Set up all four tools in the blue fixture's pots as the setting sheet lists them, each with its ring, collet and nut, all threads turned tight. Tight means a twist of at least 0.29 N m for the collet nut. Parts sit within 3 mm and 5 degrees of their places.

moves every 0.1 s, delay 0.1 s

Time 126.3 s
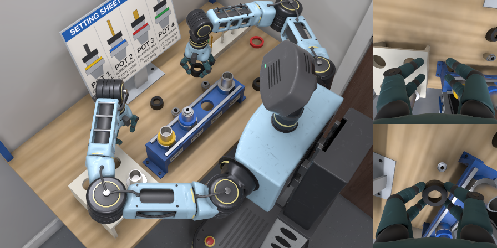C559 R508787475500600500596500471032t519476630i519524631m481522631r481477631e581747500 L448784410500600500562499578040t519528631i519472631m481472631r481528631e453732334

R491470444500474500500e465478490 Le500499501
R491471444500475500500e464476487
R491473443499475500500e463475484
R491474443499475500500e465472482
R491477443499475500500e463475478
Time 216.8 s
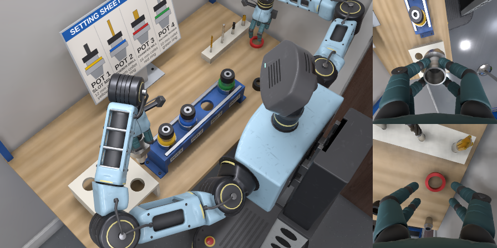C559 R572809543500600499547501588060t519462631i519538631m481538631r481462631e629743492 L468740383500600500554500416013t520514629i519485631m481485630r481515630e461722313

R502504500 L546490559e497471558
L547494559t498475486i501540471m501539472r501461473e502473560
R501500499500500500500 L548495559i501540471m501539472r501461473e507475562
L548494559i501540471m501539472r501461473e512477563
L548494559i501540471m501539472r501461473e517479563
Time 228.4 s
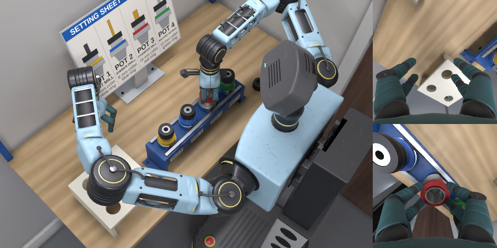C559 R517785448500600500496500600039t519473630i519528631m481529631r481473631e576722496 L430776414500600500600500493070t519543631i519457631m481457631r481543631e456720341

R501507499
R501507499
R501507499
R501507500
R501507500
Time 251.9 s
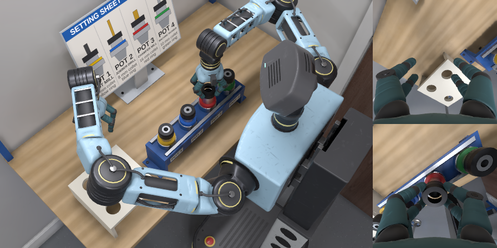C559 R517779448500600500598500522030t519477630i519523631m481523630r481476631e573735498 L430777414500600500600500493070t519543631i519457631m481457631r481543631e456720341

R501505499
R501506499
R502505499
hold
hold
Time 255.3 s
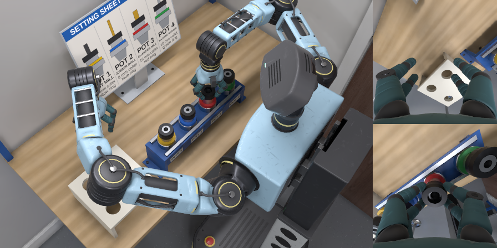C559 R517781448501600500598499522030t519477630i519523630m481523630r481476631e574736498 L430777414500600500600500493070t519543631i519457631m481457631r481543631e456720341

R500500499
R500500498
R501500497
R502500497
R503500498
Ri501485495m501486496r501516494
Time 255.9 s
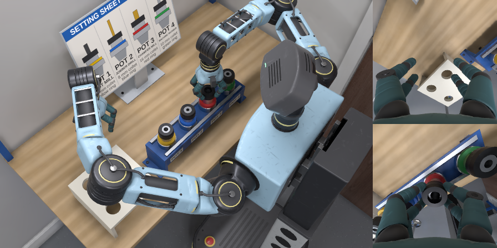C559 R517781448501600500598499522030t519477630i519523630m481523630r481476631e573736498 L431777414500600500600500493070t519543631i519457631m481457631r481543631e456720341

R503500500
hold
R502500501i501485495m501486496r501516495
R501499501
R500499501
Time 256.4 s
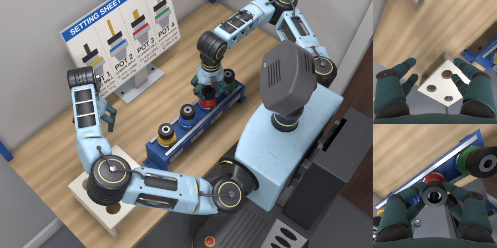C559 R517781448500600500598500522030t519477630i519523630m481523630r481476630e574736499 L430777414500600500600500493070t519543631i519457631m481457631r481543631e456720341

R499499501
Ri501485495m501486496r501516495
R499499499i501485495m501486496r501516495
Ri501485495m501485496r501516495
R500499498i501485495m501485496r501516495
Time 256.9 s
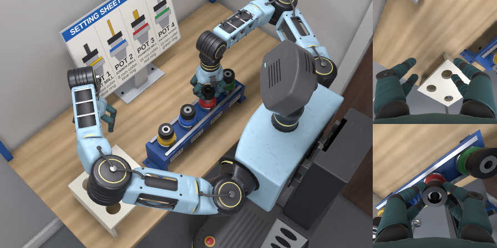C559 R517781448501600500598500522030t519477630i519523630m481523630r481477630e574736498 L430776414500600500600500493070t519543631i519457631m481457631r481543631e456720341

R501499498i501485495m501485496r501516495
R502499499i501485495m501485495r501516495
R502500499i501485495m501485495r501516495
Ri501485495m501485495r501516495
Ri501485495m501486496r501516495
Ri501485495m501486496r501516495
Ri501485495m501485496r501516495
Ri501485495m501485496r501516495
Ri501485495m501485495r501516495
Ri501485495m501485495r501516495
R501500500i501485495m501485495r501516495
R501501500i501485495m501486495r501516495
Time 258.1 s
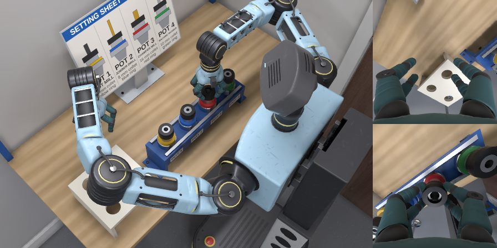C559 R517782448500600500598500522030t519477630i519523630m481523631r481477630e573736498 L430777414500600500600500493070t519543631i519457631m481457631r481543631e456720341

R501502500501509500500i501485495m501486495r501516495
R501501499501524500500i501485495m501486495r501516495e500496500
R501500499501542500500i501485495m501485496r501516495
R501500499500557500500i501485495m501485496r501516495
R501500499500566500500i501485495m501485496r501516495e501495500
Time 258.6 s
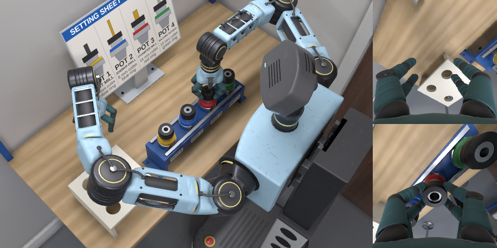C559 R517782448500600500600500494030t519477630i519523630m481523630r481477630e574736498 L430777414500600500600500493070t519543631i519457631m481457631r481543631e456720341

R501500499500571500500i501485495m501485495r501516495
R501500499500573500500i501485495m502485495r501516495
R501500500500574500500i502485495m502485495r502516495e502494500
R501500500500574500500i502485495m502486496r502516495
R501500500500574500500i502485495m502486496r502516495
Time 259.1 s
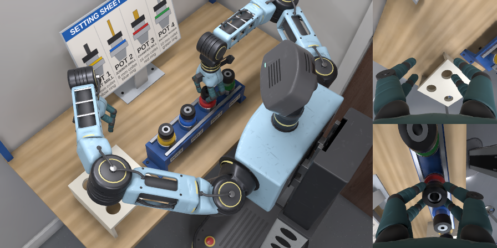C559 R517782448500600500550500413030t519477630i519523630m481523630r481477630e574734498 L430777414500600500600500493070t519543631i519457631m481457631r481543631e456720341

R501500500500574500500i502485495m502485496r502516495e501493499
R501500500500574500500i502485495m502485495r502516495
R501500500500574500500i502485495m502485495r502516495
R501500500500574500500i502485495m502485495r502516495e501493499
R501500500500574500500i502485495m502485496r502516495
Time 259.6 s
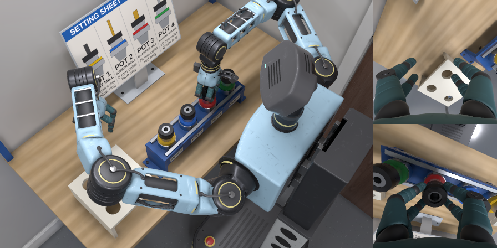C559 R517782448500600500452500413030t519477630i519523630m481523630r481477630e575731498 L430777414500600500600500493070t519543631i519457631m481457631r481543631e456720341

R501499500500574500500i502485495m502485496r502516495
R501500500500573500500i502485495m502485496r502516495e502491499
R501500500500573500500i502485495m502485495r502516495
R501500500500574501500i502485495m502485495r502516495
R501500500500574501500i502485495m502485495r502516495
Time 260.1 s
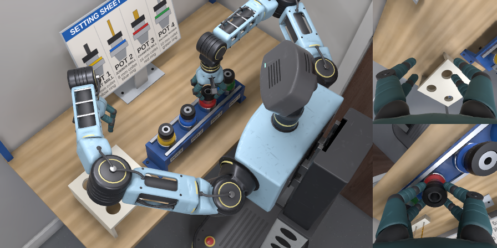C559 R517782448500600500400500496030t519477630i519523630m481523631r481477630e575728498 L430777414500600500600500493070t519543631i519457631m481457631r481543631e456720341

R501500500500574501500i502485495m502485495r502516495
R501500499500574500500i502485495m502485495r502516495e500492498
R501500499500574500500i502485495m502485495r502516495
R501500499500574500500i502485495m502485495r502516495
R501500499500574500500i502485495m502485495r502516495e501490498
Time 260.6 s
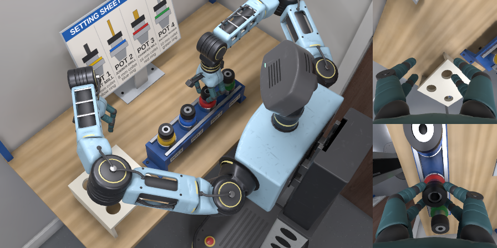C559 R517782448500600500445500583030t519477630i519523630m481523630r481477630e576725497 L430777414500600500600500493070t519543631i519457631m481457631r481543631e456720341

R501499499500574500500i502485495m502485495r502516495
R501499499500570500500i502485495m502485495r502516495
R501500499500563500500i502485495m502485495r502516495
R501500499500548501500i502485495m502485495r502516495
R501500499500530500500i502485495m502485495r502516495
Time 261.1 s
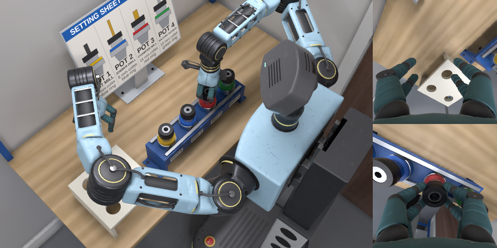C559 R517782448500600500537500593030t519477630i519523630m481523630r481477630e576722496 L430777414500600500600500493070t519543631i519457631m481457631r481543631e456720341

Ri502485495m502485495r502516495
Ri502485495m502485495r502516495
Ri502485495m502485495r502516495
Ri502485495m502485495r502516495
Rt499506499i501488497m501489497r501512497
Rt500502500i500496499m500496499r500504499
R501500499501497500500t500499500i500501500m500501500r500499500
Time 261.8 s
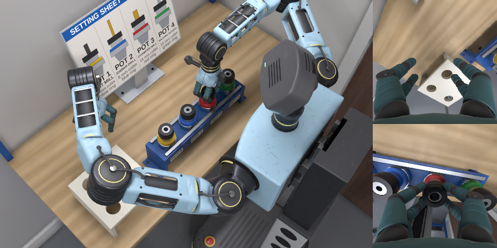C559 R517782448500600500554500584030t519477630i519523631m481523630r481476631e576721496 L430777414500600500600500493070t519543631i519457631m481457631r481543631e456720341

R501500499501484500500t500497500i500503500m500503500r500497500e500499500
R501500499500468500500t500495500i500505500m500505500r500495500
R501500500500450500500t500492500i500507500m500507500r500493500
R501500500500438500500i500507500m500507500
R501500500500431500500i500504500m500504500e500508503
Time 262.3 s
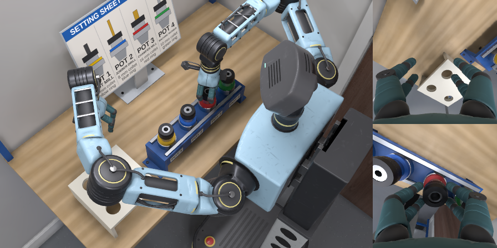C559 R517782448500600500519500598044t519470630i519530631m481530631r481470631e576722496 L430777414500600500600500493070t519543631i519457631m481457631r481543631e456720341

R501500500500428500500t500499500
R501499500500427500500
R501500500500427500500e499508502
R501499500499427500500
R501500500499426500500
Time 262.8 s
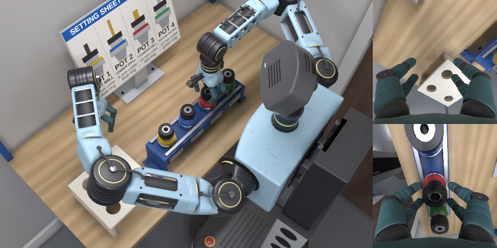C559 R517782448500600500428500569048t519468630i519532631m481532631r481468631e576725497 L430776414500600500600500493070t519543631i519457631m481457631r481543631e456720341

R501500500500426500500
R501500499500426500500e498507501
R501500499500427500500
R501500499500427500500
R501500500500427500500
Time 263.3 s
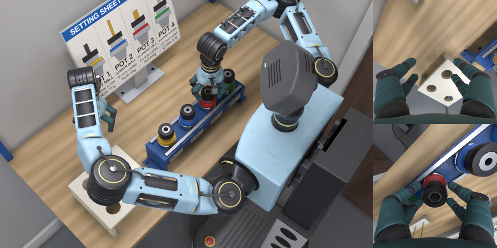C559 R517783448500600500403500474048t519468630i519532631m481532631r481468631e575728498 L430777414500600500600500493070t519543631i519457631m481457631r481543631e456720341

R501499500500427500500e499505501
R501500500500427500500
R501499500500427500500
R501499499500426500500
R501500499500426500500e497506500
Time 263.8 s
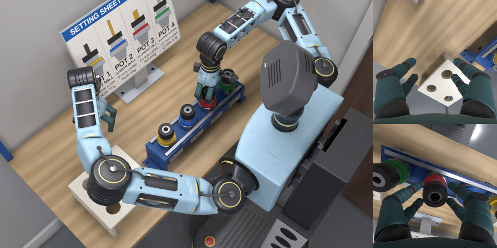C559 R517782448500600499471500404048t519468630i519532631m481532631r481468631e575731498 L430776414500600500600500493070t519543631i519457631m481457631r481543631e456720341

R501500499500426500500
R501500500500427501500
R501500500500427501500
R501500500500427501500e499505500
R501500499501427500500
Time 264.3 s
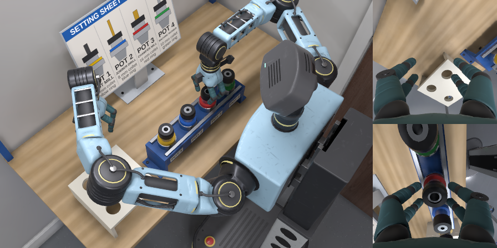C559 R517782448500600499567499425048t519468630i519532631m481532631r481468631e574734498 L430777414500600500600500493070t519543631i519457631m481457631r481543631e456720341

R501499499501426500500
R501499499500426500500e497504499
R501499500500428500500
R501500500500434500500
R501500500500443501500
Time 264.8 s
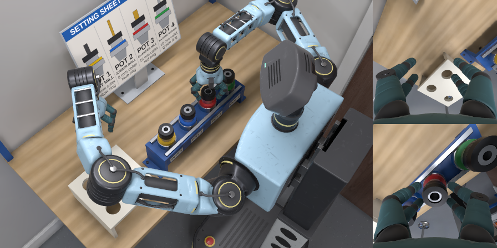C559 R517782448501600500598499517048t519468630i519532631m481532631r481468631e573736498 L430777414500600500600500493070t519543631i519457631m481457631r481543631e456720341

R501500499500461501500
hold
R501500500500492500500
hold
hold
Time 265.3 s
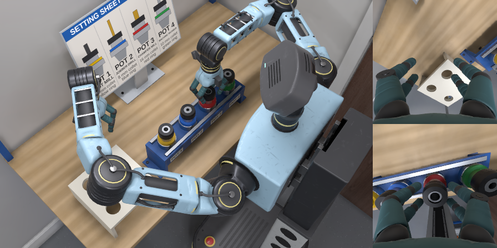C559 R517783448500600500582500557048t519468630i519532631m481532631r481468631e573737498 L430776414500600500600500493070t519543631i519457631m481457631r481543631e456720341

hold
R501499499t500504500i500495500m500495500r500505500
hold
Rt500504500
R501500500500501500500t500504500i500495500m500496500r500504500
R501500500t500504500i500495500m500496500r500504500
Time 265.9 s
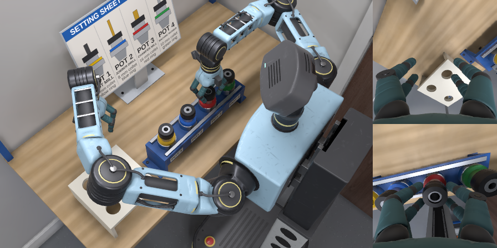C559 R517782448500600500582500557041t519471630i519528631m481528631r481472631e573737498 L430777414500600500600500493070t519543631i519457631m481457631r481543631e456720341

Rt500504500m500496500r500504500
R501499499500501500500t500504500i500495500m500501500r500504500
R501499499500504500500t500501500i500497500m500497500r500503500
R501500499500516500500t500505499i500491498m500490498r500509498e502496501
R501500500500531500500t500506498i500488496m500487497r500511497
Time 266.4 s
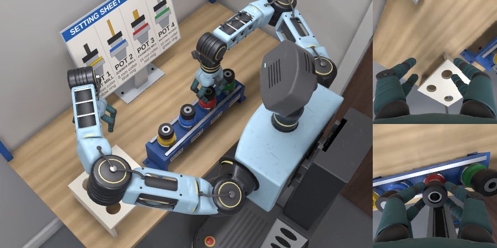C559 R517782448500600500583500556034t519475631i519525631m481527631r481475631e573737498 L430777414500600500600500493070t519543631i519457631m481457631r481543631e456720341

R501500500500548500500
R501499499500561500500
R501499499500568500500t499506499i500488497m500488497r500512497
R501499499500572500500t499507498i500486496m500486496r500514496e500493499
R501499499500573500500t499508498i500485495m500485495r500515495
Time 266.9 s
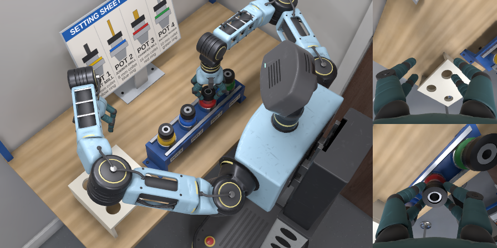C559 R517783448500600500600500495031t519476630i519523631m481524631r481477631e574736498 L430776414500600500600500493070t519543631i519457631m481457631r481543631e456720341

R501499499501573500500
R501499499501573500500m500486496
R501499500500573500500e501493499
R501499500500574500500
R501499500500574500500
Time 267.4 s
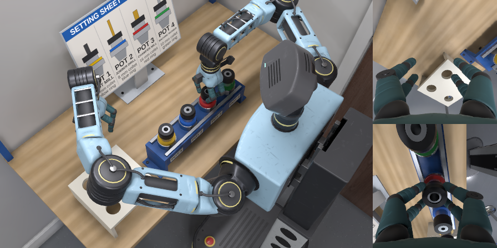C559 R517783448500600500549500413030t519476630i519523630m481523630r481477631e574734498 L430777414500600500600500493070t519543631i519457631m481457631r481543631e456720341

R501499500500574500500
R501499500500573500500e501493499
R501499500500573500500
R501499500500573500500
R501499500500574500500e501492499
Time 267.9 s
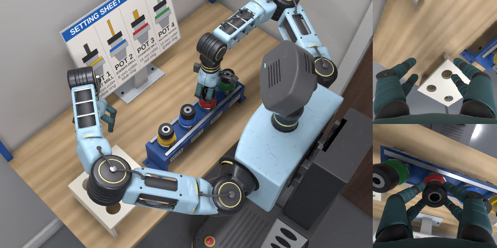C559 R517783448500600500451500413030t519476630i519523630m481524631r481477631e575731498 L430777414500600500600500493070t519543631i519457631m481457631r481543631e456720341

R501499500500574500500
R501499500500574500500
R501499500500573501500
R501499500500573501500e502492499
R501499500500573501500
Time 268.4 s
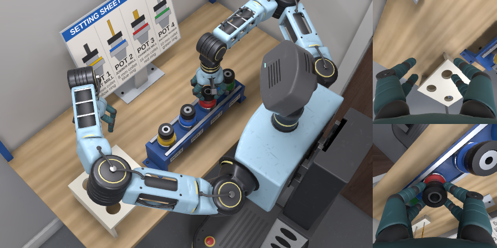C559 R517783448500600500400500496030t519476630i519523630m481523631r481477631e575728498 L430777414500600500600500493070t519543631i519457631m481457631r481543631e456720341

R501499499500574500500
R501499499500574500500e501491498
R501499499500573500500
R501499499500573501500
R501499499500573501500e502491498
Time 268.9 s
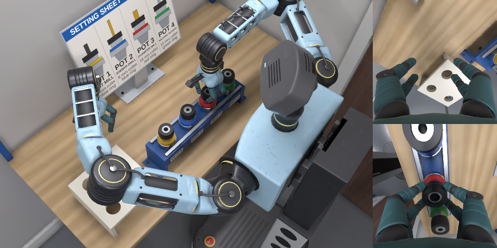C559 R517783448500600500445500583030t519476630i519523630m481524631r481477631e575725497 L430777414500600500600500493070t519543631i519457631m481457631r481543631e456720341

R501499499500572501500
R501499499500567500500
R501499499500558500500
R501499499500539500500
R501499499500521500500
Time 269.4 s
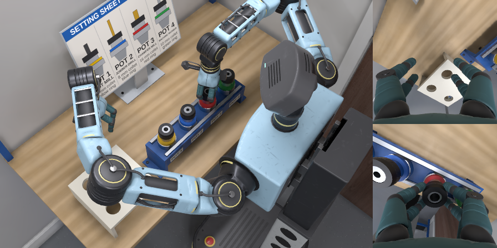C559 R517783448500600500536500593030t519477630i519523630m481524631r481477631e576722496 L430776414500600500600500493070t519543631i519457631m481457631r481543631e456720341

hold
hold
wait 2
Rt500504499i500493498m500493498r500508498
R501499499500497500500t500499500i500499500m500499500r500499500
R501499499500484500500t500498500i500502500m500502500r500498500e500499500
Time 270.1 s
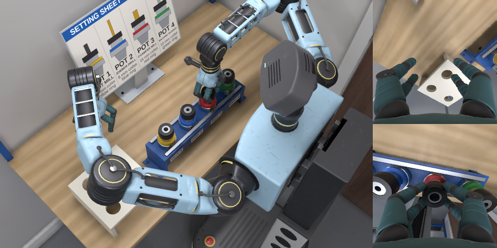C559 R517783448500600500553500585030t519476630i519523631m481524631r481477631e576722496 L430777414500600500600500493070t519543631i519457631m481457631r481543631e456720341

R501499499500468500500t500496500i500504500m500504500r500496500
R501499500500451500500t500493500i500507500m500507500r500493500
R501500500500438500500t500493501i500507500m500507500r500493500
R501500500500431500500t500496501m500504500r500495500e499507502
R501500500500428501500i500502500
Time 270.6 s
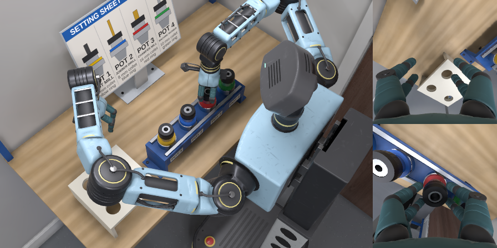C559 R517783448500600500509500600044t519469631i519530631m481530631r481470631e576723496 L430776414500600500600500493070t519543631i519457631m481457631r481543631e456720341

R501500500500427501500
R501500500500427500500
R501500500500427500500e499508502
R501500499500427500500
R501499499500427500500
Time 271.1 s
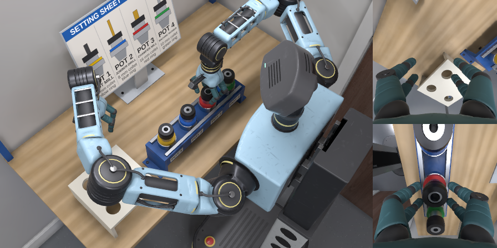C559 R517783448500600500421500561048t519468631i519532631m481532631r481468631e576726497 L430776414500600500600500493070t519543631i519457631m481457631r481543631e456720341

R501499499500427500500
R501500500500427500500e498508501
R501500500500427500500
R501500500500427500500
R501500500500426500500e498505500
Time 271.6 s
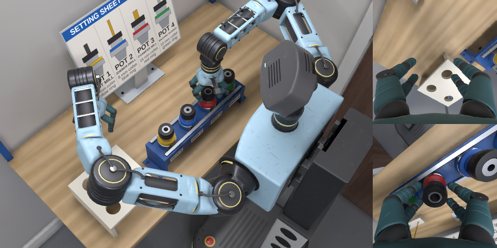C559 R517783448500600500406500465048t519468631i519532631m481532631r481468631e575729498 L430777414500600500600500493070t519543631i519457631m481457631r481543631e456720341

R501500500500426500500
R501499500500427500500
R501499499500427500500
R501500499501427500500e498506501
R501500499501427500500
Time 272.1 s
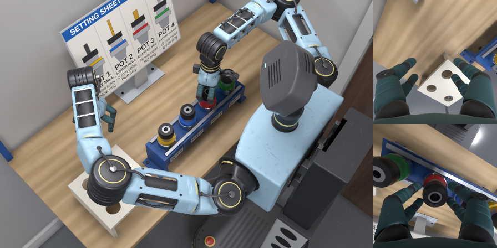C559 R517783448500600499481499402048t519468631i519532631m481532631r481468631e575732498 L430777414500600500600500493070t519543631i519457631m481457631r481543631e456720341

R501500499500427500500
R501500499500427500500e498505500
R501499500500426500500
R501499500500426501500
R501499500500427501500
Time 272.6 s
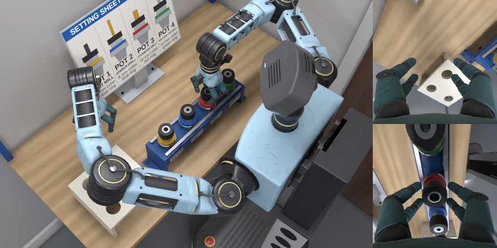C559 R517783448501600500574499433048t519468631i519532631m481532631r481468631e574734498 L430777414500600500600500493070t519543631i519457631m481457631r481543631e456720341

R501500500500427500500e499504500
R501500500500428500500
R501500499500433500500
R501500499500443500500
R501500499500461500500
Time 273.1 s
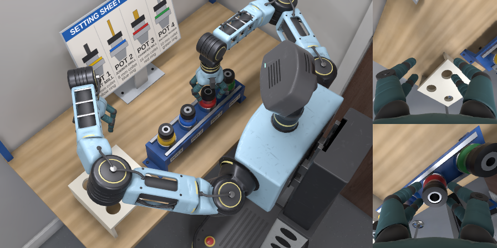C559 R517783448500600500596500526048t519468631i519532631m481532631r481468631e574736498 L430777414500600500600500493070t519543631i519457631m481457631r481543631e456720341

hold
R501499500
hold
hold
hold
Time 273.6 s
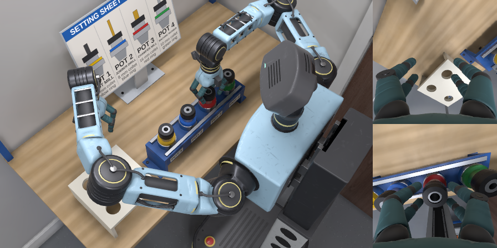C559 R517783448501600500582500557048t519468631i519532631m481532631r481468631e573737498 L430777414500600500600500493070t519543631i519457631m481457631r481543631e456720341

Rt500505500i500495500m500495500r500505500
hold
Rt500505500
R501500499500501501500t500505500i500495500m500495500r500505500
Rt500505500i500495500m500495500r500505500
Rt500506500i500495500
